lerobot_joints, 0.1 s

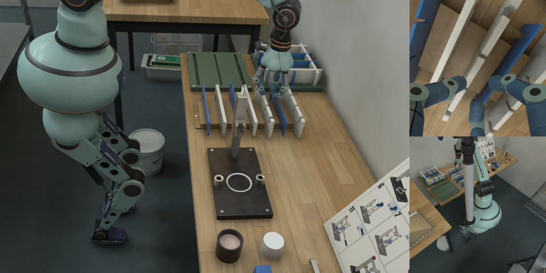R joints 20 42 82 3 48 -20, 532 -206 887, 0 -1 -100, 100 -5 0, 32, tips 0 -24 146, 21 12 147, -21 12 147. Torso joints 279. Base. Camera 145 -1206 1556, 14 76 -64, 99 -13 7
{"j1.pos": 20.4, "j2.pos": 42.1, "j3.pos": 82.2, "j4.pos": 3.1, "j5.pos": 48.4, "j6.pos": -19.6, "grip.pos": 22, "thumb_x.pos": 0.0, "thumb_y.pos": -24.3, "thumb_z.pos": 146.3, "index_x.pos": 20.6, "index_y.pos": 11.6, "index_z.pos": 146.7, "middle_x.pos": -20.6, "middle_y.pos": 11.6, "middle_z.pos": 146.7, "t1.pos": 278.9, "forward.pos": 0.0, "left.pos": 0.0, "turn_left.pos": 0.0}

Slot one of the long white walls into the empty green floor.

{"j1.pos": 20.4, "j2.pos": 42.2, "j3.pos": 82.1, "j4.pos": 3.0, "j5.pos": 48.5, "j6.pos": -19.5, "grip.pos": 22, "thumb_x.pos": 0.0, "thumb_y.pos": -24.4, "thumb_z.pos": 146.2, "index_x.pos": 20.9, "index_y.pos": 11.8, "index_z.pos": 146.8, "middle_x.pos": -20.9, "middle_y.pos": 11.8, "middle_z.pos": 146.9, "t1.pos": 278.9, "forward.pos": 0.2, "left.pos": 0.0, "turn_left.pos": 0.0}
